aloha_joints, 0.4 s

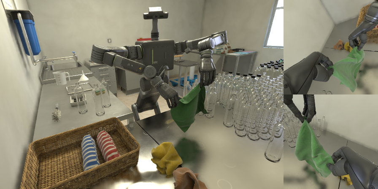R joints 104 55 -120 112 63 -30 72, 486 -156 227, -3 38 -92, 99 16 3, 0, tips 14 47 122, 19 56 125, 4 54 124, -13 50 122, -27 53 109. L joints 106 25 -101 94 82 -53 37, 522 1 328, 0 0 -100, -80 61 0, 0, tips 16 -49 120, 22 -60 126, 4 -57 124, -13 -54 122, -28 -55 109. Torso joints 364. Base. Camera 1114 -633 604, -85 37 -38, 42 91 -4
[1.851, 0.442, -1.764, 1.632, 1.439, -0.934, 0.644, 0.00, 0.016, -0.049, 0.120, 0.022, -0.060, 0.126, 0.004, -0.057, 0.124, -0.013, -0.054, 0.122, -0.028, -0.055, 0.109, 1.811, 0.958, -2.090, 1.955, 1.092, -0.531, 1.255, 0.00, 0.014, 0.047, 0.122, 0.019, 0.056, 0.125, 0.004, 0.054, 0.124, -0.013, 0.050, 0.122, -0.027, 0.053, 0.109, 0.364, 0.000, 0.000, 0.000]

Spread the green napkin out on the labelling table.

[1.838, 0.408, -1.822, 1.652, 1.269, -0.987, 0.982, 0.00, 0.019, -0.067, 0.110, 0.020, -0.042, 0.118, 0.004, -0.052, 0.122, -0.013, -0.054, 0.122, -0.028, -0.055, 0.109, 1.940, 0.895, -2.119, 1.914, 1.170, -0.697, 1.192, 0.00, 0.019, 0.068, 0.110, 0.020, 0.039, 0.118, 0.005, 0.048, 0.121, -0.013, 0.051, 0.122, -0.027, 0.054, 0.109, 0.361, 0.000, 0.000, -0.001]
